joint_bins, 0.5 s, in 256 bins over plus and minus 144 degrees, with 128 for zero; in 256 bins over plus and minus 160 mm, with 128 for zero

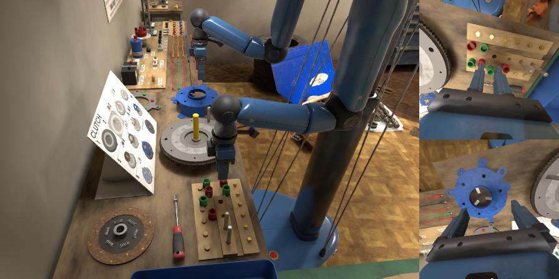R joints 22 -1 114 0 -113 -22, 394 -342 200, 0 0 -100, 0 100 0, 94. L joints 1 -10 112 0 -102 1, 372 219 139, 1 0 -100, -3 100 0, 24. Torso joints 832. Base. Camera 478 809 742, -9 -78 -63, -99 10 1

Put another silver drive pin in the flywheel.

128 128 128 128 128 128 255 146 131 123 128 130 110 64 128 128 128 128
